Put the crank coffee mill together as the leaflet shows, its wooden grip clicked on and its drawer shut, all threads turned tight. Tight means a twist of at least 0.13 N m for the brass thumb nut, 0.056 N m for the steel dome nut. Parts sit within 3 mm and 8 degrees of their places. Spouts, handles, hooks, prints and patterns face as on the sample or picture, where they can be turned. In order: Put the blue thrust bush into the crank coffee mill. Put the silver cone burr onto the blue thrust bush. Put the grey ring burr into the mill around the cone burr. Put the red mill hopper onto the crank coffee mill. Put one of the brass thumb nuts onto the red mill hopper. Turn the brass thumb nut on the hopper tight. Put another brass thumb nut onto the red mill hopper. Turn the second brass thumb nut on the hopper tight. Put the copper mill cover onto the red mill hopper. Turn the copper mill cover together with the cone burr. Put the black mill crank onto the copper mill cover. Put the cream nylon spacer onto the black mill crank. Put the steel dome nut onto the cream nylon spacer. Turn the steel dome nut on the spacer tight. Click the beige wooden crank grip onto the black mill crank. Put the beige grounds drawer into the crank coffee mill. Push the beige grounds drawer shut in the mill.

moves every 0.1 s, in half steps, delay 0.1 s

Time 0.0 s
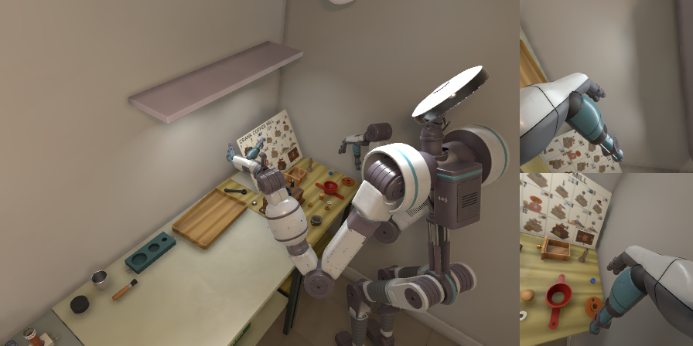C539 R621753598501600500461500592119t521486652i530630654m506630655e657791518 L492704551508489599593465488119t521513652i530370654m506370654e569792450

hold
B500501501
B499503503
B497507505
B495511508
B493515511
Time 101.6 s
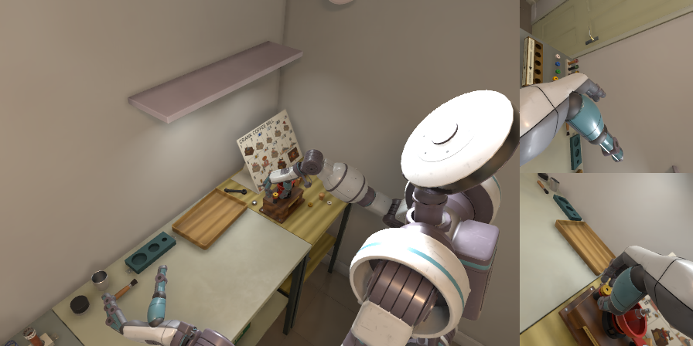C539 R528764543491599512402490514034t521531653i534585654m509585655e659758511 L430685368460489591587464534119t521514652i530370654m506370654e547773322

R500500503497476500500
R500500500497484500500
R500500500500492500500
R500500500500496500500
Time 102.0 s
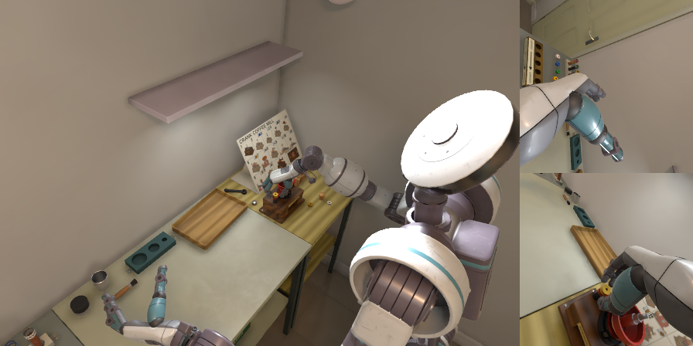C539 R528764543490599510401490499034t521531653i534585654m509585655e660755514 L430685368460489591587464534119t521514652i530370654m506370654e547773322

hold
hold
Rt501502500i500499500m500498500
Rt501506500i500496500m500495500
Rm500495500
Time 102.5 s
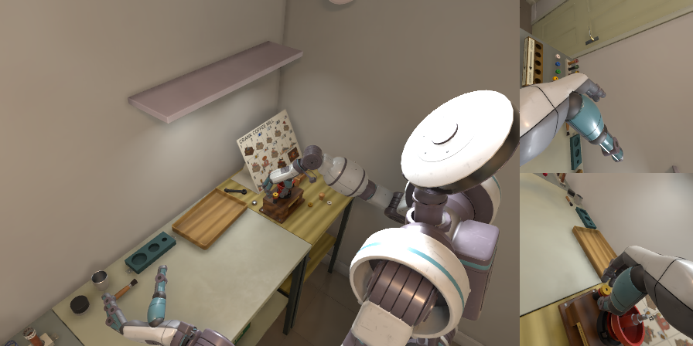C539 R528764543490599510401490498032t521532653i534584654m509584655e660755515 L430685368460489591587464534119t521514652i530370654m506370654e547773322

Ri500496500m500495500
Rt500504500i500496500m500495500
Ri500496500m500495500
Rt499500500i500496500m500494500
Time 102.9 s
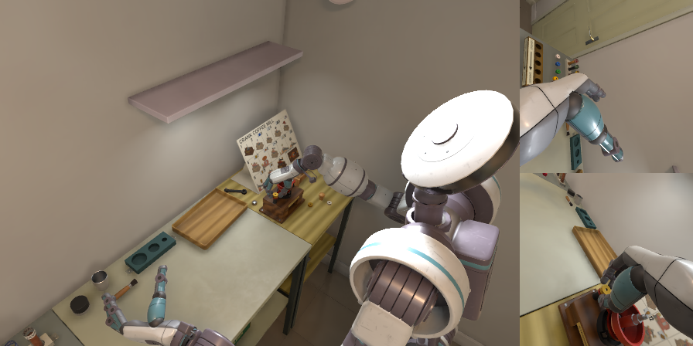C539 R528764543490599510401490498021t522537653i534579654m509578655e660755515 L430685368460489591587464534119t521514652i530370654m506370654e547773322

Rt499498500i500496500m500498500
R500500500i500496500m500500499
Ri500495500
Rt501506498i499498499m500495498
Rt502518495i498493497m499490496
Rt503527491i497488495m499485494
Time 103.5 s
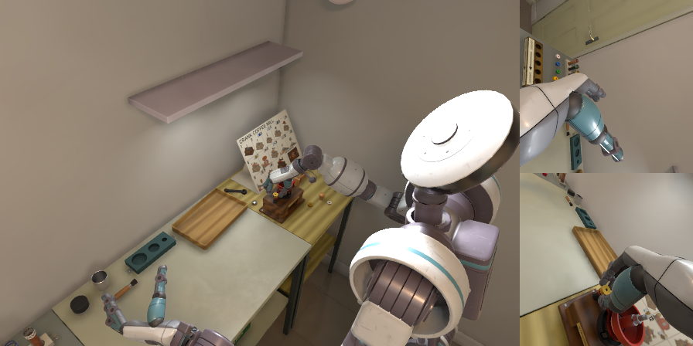C539 R528764543490599510401490498017t522538653i534575654m509575654e660755515 L430685368460489591587464534119t521514652i530370654m506370654e547773322

Rt503527491i498487495
R502498501500502500500t502521494i499490497m499489496
R500498500500514500500t501520494
R500498500500528500500m499488495
R500498497500536500500t501522493i497489496
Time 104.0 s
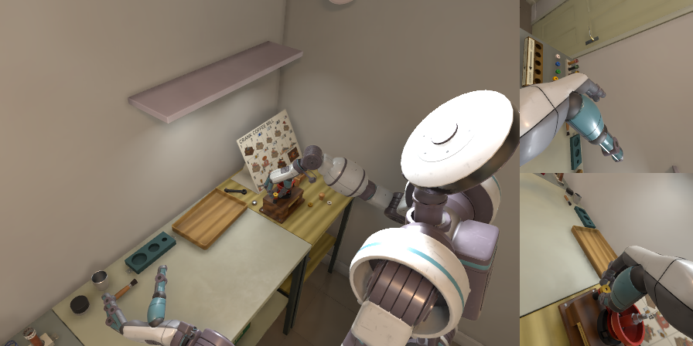C539 R528764543490599510401490505014t522540653i534574654m508573654e660756513 L430685368460489591587464534119t521514652i530370654m506370654e547773322

R500498497500536500500t502524491i497487495m500488494
R498498499502536501500t503527490i497486495m499486494
R498498499503536500500t505528489i497486495m499485493
R498498499501538498500t506526491i497488496m499486494
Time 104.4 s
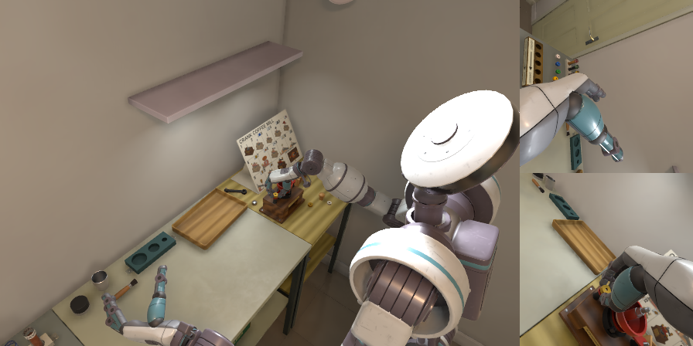C539 R528764543493599512405489530012t518541652i534572654m509573654e656761506 L430685368460489591587464534119t521514652i530370654m506370654e547773322

R498498499501538498500t507526490i497488495m499486493e465526463
R498498499501536498500t508528489i497488495m499485492
R500498500501534498500
R499498502500528500500t511528490m500484492
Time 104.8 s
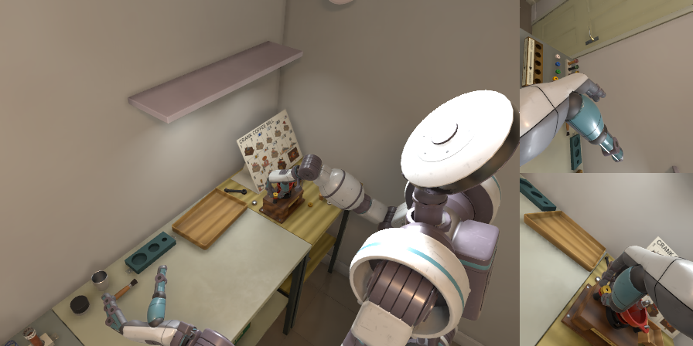C539 R527764542497599513416490553011t516541652i534571653m508574654e650766500 L430685368460489591587464534119t521514652i530370654m506370654e547773322

R500498503502520501500
R502500501500500500500
hold
Rt514528490
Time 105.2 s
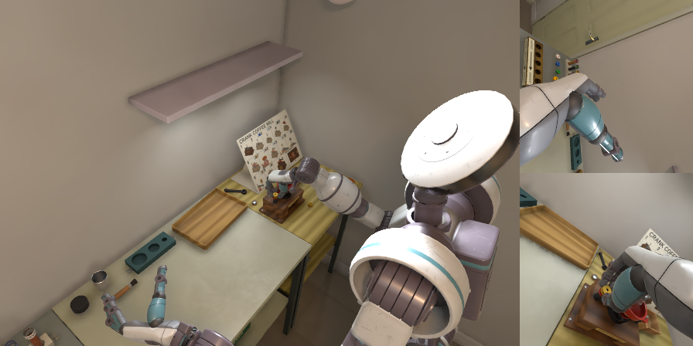C539 R527764542498599514420490559011t515541652i534571653m509574654e649767498 L430685368460489591587464534119t521514652i530370654m506370654e547773322

hold
hold
R500500500500500500500t512525491i497489496m499484492
Rt505512497i499495498m499493497
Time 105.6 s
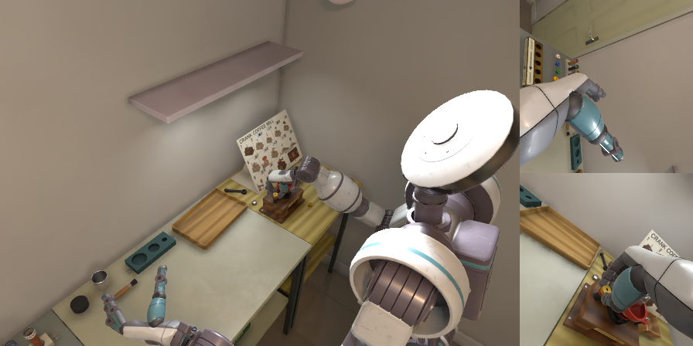C539 R527764542498599514420490559012t517541652i534572653m509574654e649767499 L430685368460489591587464534119t521514652i530370654m506370654e547773322

Rt499500500i500499500m499500500
Rt499499500i500501500m500501500
hold
Rt501500500i499501500m501501500
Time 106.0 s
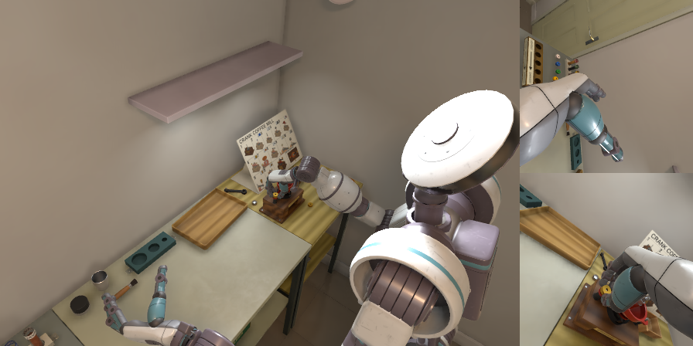C539 R527764542498599513420490559014t516539652i535572654m508576655e649767499 L430685368460489591587464534119t521514652i530370654m506370654e547773322

Rt501499500i500502500m500502500
Rt502495500i500506500m500506500
Rt504491500i500511500m500510499
Rt504492500i499512500m500508499
Rt503496501i499506501m500504500
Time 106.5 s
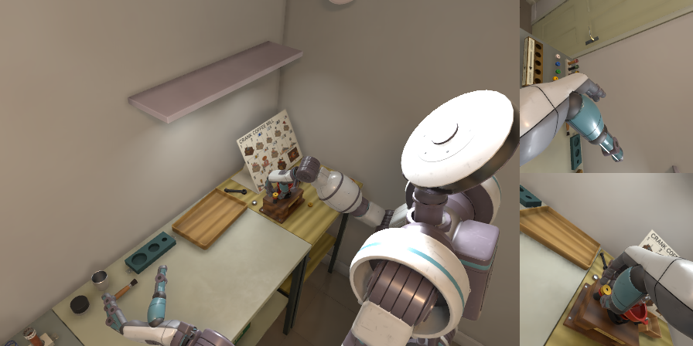C539 R527764542498599513420490559029t518533652i535581654m509584654e649767498 L430685368460489591587464534119t521514652i530370654m506370654e547773322

Ri499501501
Rt501501501m500499501
R500494500t501501500m500499500
R501484498
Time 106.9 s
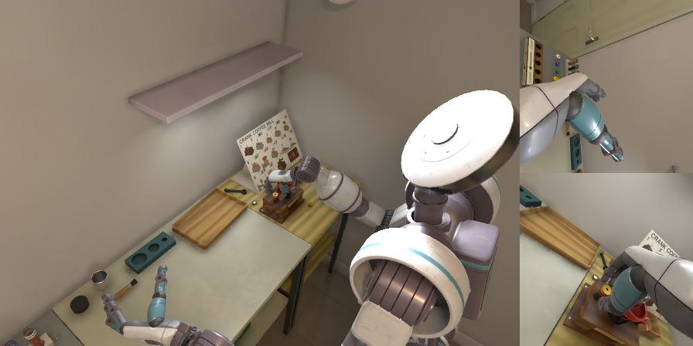C539 R527764542498599513420490559034t520531653i533585655m509585655e648767499 L430685368460489591587464534119t521514652i530370654m506370654e547773322

R507468497502508504500
R512456496504516505500
R525454493506524509500
R540458489506530512500
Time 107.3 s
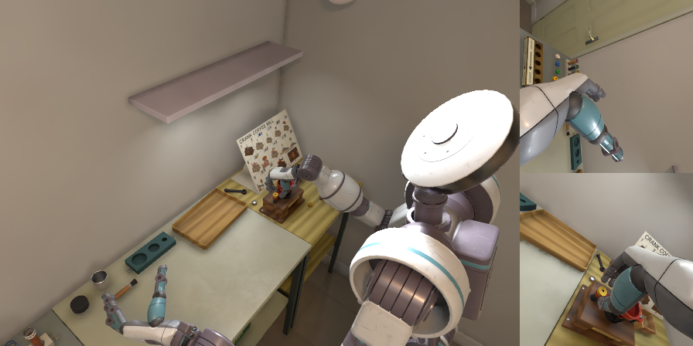C539 R529757542496599515424487564033t521531653i533585655m509585654e647767497 L430685368460489591587464534119t521514652i530370654m506370654e547773322

R554472487505534513500
R562484488505538513500
R568498494502538511500
R570508501499538512500
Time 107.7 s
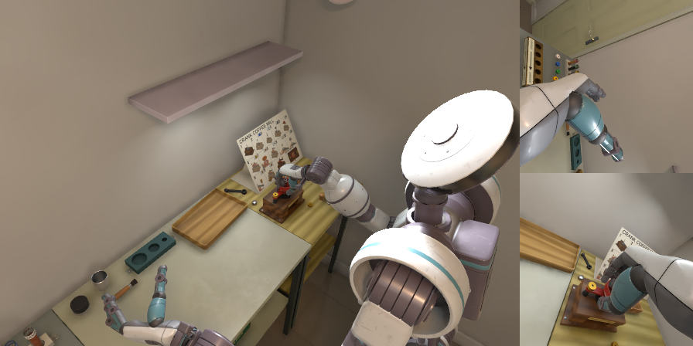C539 R540752540490597521444477580033t521531653i533585655m509585654e653772487 L430685368460489591587464534119t521514652i530370654m506370654e548773322

R570518508496540509500
R570526515494540505500
R566536525490540503500e519512459
R562542534489538502500
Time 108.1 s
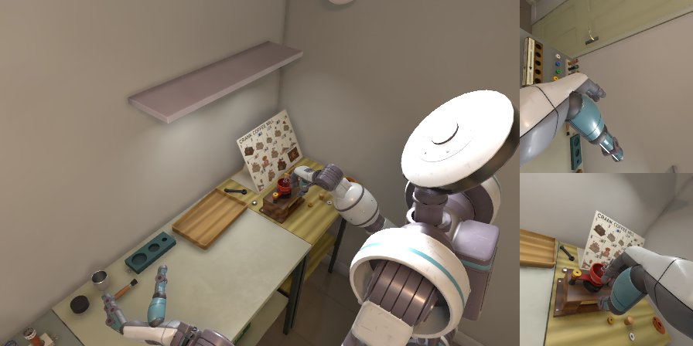C539 R554755541489597520469477593033t521531653i533585655m509585654e658776477 L430685368460489591587464534119t521514652i530370654m506370654e547773322

R557552540486538500500
R552558544483538496500
R545568547483536493500
R540574548483534493500
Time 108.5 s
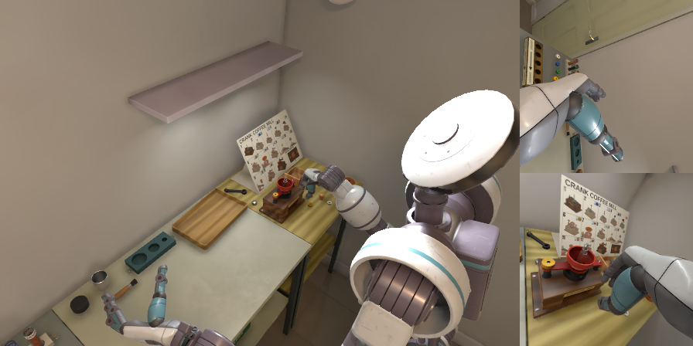C539 R566766549493599512495488599033t521531653i533585655m509585654e657778471 L430685368460489591587464534119t521514652i530370654m506370654e548773322

R532576545484530491500e481504496
R523570536487526491500e483502500
R514554525492520494500e486502500
R507534515495512497500
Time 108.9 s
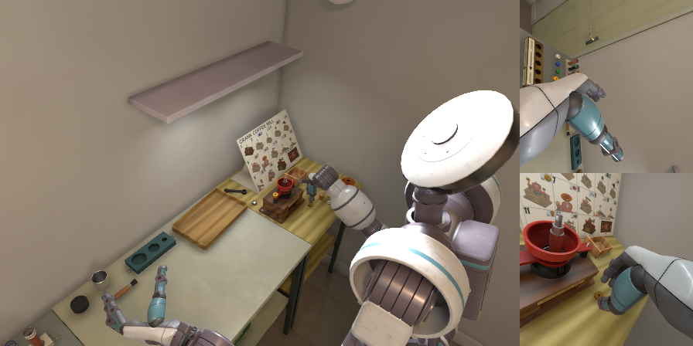C539 R572781557499600502515498599033t521531653i533585655m509585654e653778470 L430685368460489591587464534119t521514652i530370654m506370654e547773322

R505518506
hold
hold
hold
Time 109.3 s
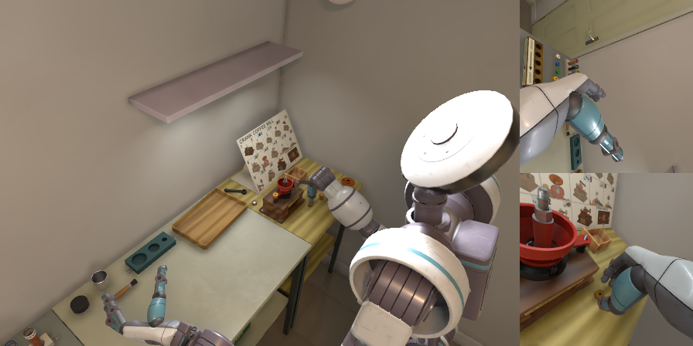C539 R573784558500600500518500598033t521531653i533585655m509585654e653778470 L430685368460489591587464534119t521514652i530370654m506370654e547773322

hold
R500508500
R500516500500502500500
R500530500
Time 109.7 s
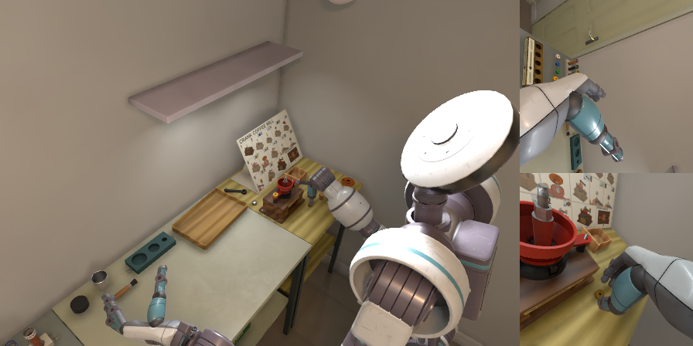C539 R573785558500600500519499598033t521531653i533585655m509585654e653778469 L430685368460489591587464534119t521514652i530370654m506370654e547773322

R500538500
R501536498
R500524500
hold
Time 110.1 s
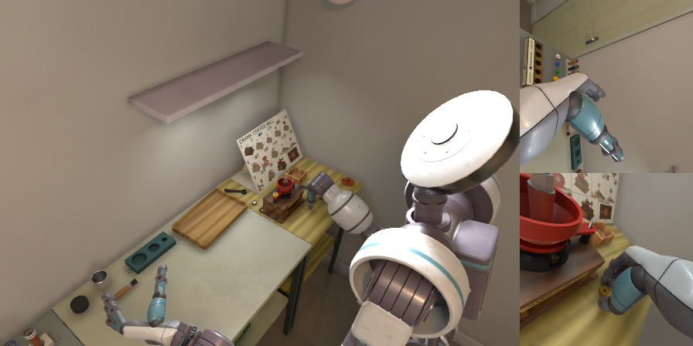C539 R573792558500600500519499598033t521531653i533585655m509585654e654779467 L430685368460489591587464534119t521514652i530370654m506370654e547773322

hold
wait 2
Rt500501500i500498500m500498500
Rt500504500i500495500m500495500
Ri500495500m500495500
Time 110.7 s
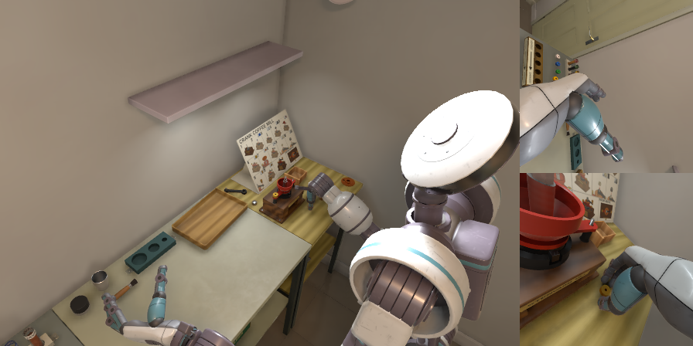C539 R573792558500600501519499598032t521532653i533584655m509584654e655779466 L430685368460489591587464534119t521514652i530370654m506370654e547773322

Rt500504500i500494500m500495500
Rt500504500i500494500m500495500
Ri500494500m500495500
Rt500504500i500494500m500495500
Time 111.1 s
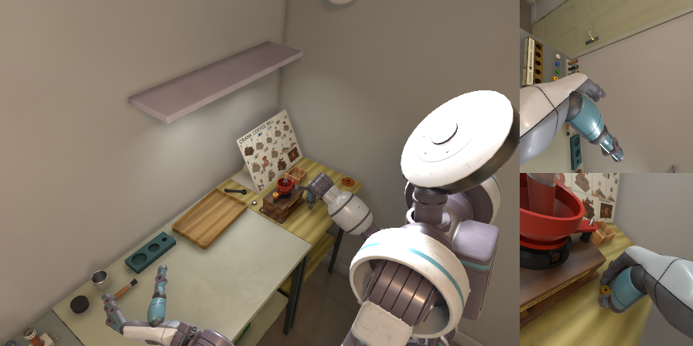C539 R573792558500600501519499598020t521537653i534577655m509577655e655779466 L430685368460489591587464534119t521514652i530370654m506370654e547773322

Rt500499500i500499500m500495500
Rm500495500
Rt501504499i500497499m500499499
Rt501509498i499495498m500499498
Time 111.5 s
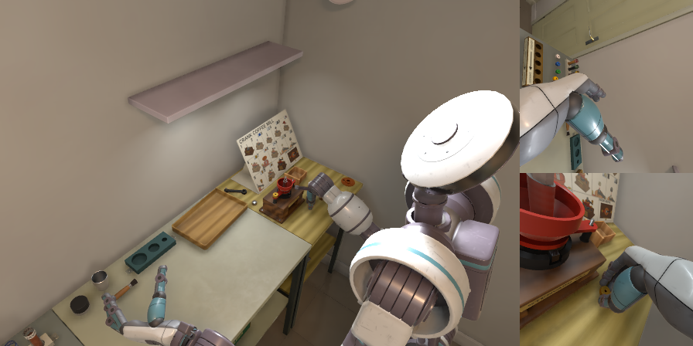C539 R573792558500600501519499598018t521535653i534575655m509572655e655779466 L430685368460489591587464534119t521514652i530370654m506370654e547773322

Rt501508499i500496499m500501499
Rt500506499
Rm500498500
Rt500506499i499495499m499497499
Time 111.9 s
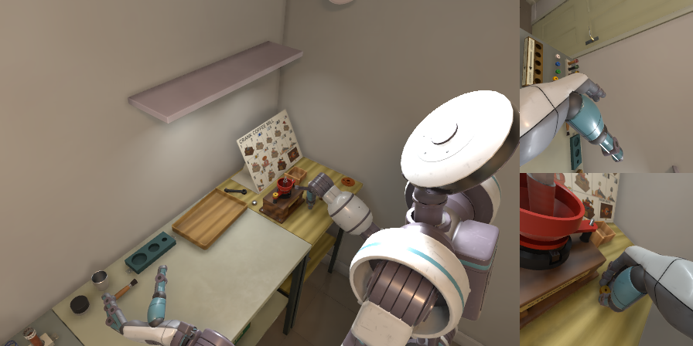C539 R573792558500600501519499598016t521538653i534574655m509574654e655779466 L430685368460489591587464534119t521514652i530370654m506370654e547773322

hold
hold
R500492500t501507498
R500480500
